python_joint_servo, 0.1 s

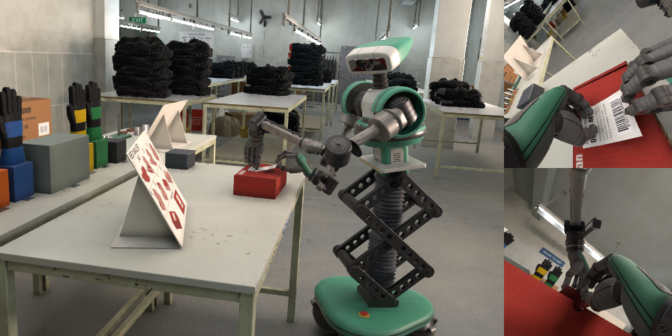R joints 33 0 -77 82 -94 -96 90, 473 60 892, 92 -35 -17, 16 -5 99, 7, tips 15 38 123, 21 60 124, 4 61 124, -12 61 121, -27 64 110. L joints 65 17 -44 72 78 -87 -57, 556 20 874, 1 0 -100, 10 100 0, 20, tips 15 -30 124, 21 -65 125, 4 -64 125, -13 -65 122, -28 -67 110. Torso joints 215. Base. Camera 853 2026 1305, -13 -97 -21, -99 13 5
right.servo_j([0.569, 0.004, -1.352, 1.427, -1.643, -1.681, 1.563])
right.gripper.move(0.007)
right.move_thumb(0.015, 0.038, 0.123)
right.move_index(0.021, 0.060, 0.124)
right.move_middle(0.004, 0.061, 0.124)
right.move_ring(-0.012, 0.061, 0.121)
right.move_little(-0.027, 0.064, 0.110)
left.servo_j([1.142, 0.293, -0.766, 1.253, 1.362, -1.523, -0.997])
left.gripper.move(0.020)
left.move_thumb(0.015, -0.030, 0.124)
left.move_index(0.021, -0.065, 0.125)
left.move_middle(0.004, -0.064, 0.125)
left.move_ring(-0.013, -0.065, 0.122)
left.move_little(-0.028, -0.067, 0.110)
torso.move(0.215)
base.move(0.000, 0.000, 0.000)

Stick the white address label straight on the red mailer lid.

right.servo_j([0.564, -0.002, -1.381, 1.439, -1.647, -1.710, 1.543])
right.gripper.move(0.014)
right.move_thumb(0.015, 0.033, 0.124)
right.move_index(0.021, 0.062, 0.126)
right.move_middle(0.004, 0.062, 0.125)
right.move_ring(-0.012, 0.062, 0.122)
right.move_little(-0.027, 0.065, 0.110)
left.servo_j([1.133, 0.291, -0.770, 1.240, 1.360, -1.517, -1.005])
left.gripper.move(0.022)
left.move_thumb(0.017, -0.030, 0.125)
left.move_index(0.021, -0.067, 0.126)
left.move_middle(0.004, -0.066, 0.126)
left.move_little(-0.028, -0.066, 0.110)
